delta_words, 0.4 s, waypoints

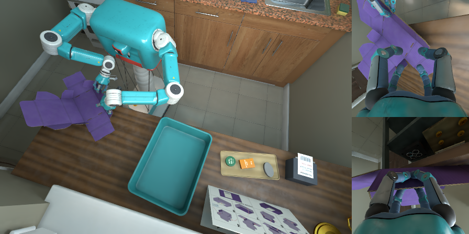R -502 955 622, -49 74 -46, 0 -53 -85, 2, tips 0 -7 121, 7 0 123, 0 8 122, -8 0 122. L -387 849 461, -51 82 27, 83 39 39, 46, tips 0 30 123, 29 0 123, 0 -30 123, -29 0 123. Base. Camera 991, 1 91 41, 100 -1 0

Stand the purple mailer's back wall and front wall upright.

R right 1 tipaway 0 close 2t500516488i473500478m500474479r525500482 L right 1 up 1 away 1 open 1t500501500i500500500m500500500r500500500 B500496538
